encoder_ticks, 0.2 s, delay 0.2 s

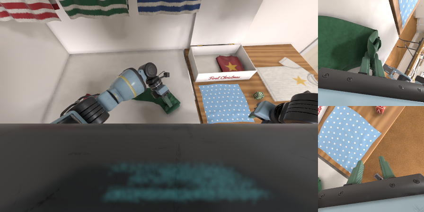R joints 70 88 -75 144 48 -80 100, 318 -392 278, 29 -22 -93, -61 -79 0, 40. L joints 67 0 -56 49 82 -86 -19, 456 -55 148, -44 -53 -73, -63 -39 67, 8. Torso joints 469. Base. Head 0 62. Camera 136 0 728, 47 0 -88, 0 -100 0
2842,3050,1191,3687,2595,1136,3189,40,2806,2052,1410,2606,2985,1073,1830,8,469,0,0,2048,2048,2752

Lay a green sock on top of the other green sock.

2842,3050,1191,3687,2594,1136,3189,40,2799,2061,1409,2644,2983,1071,1856,48,469,0,0,2048,2048,2752
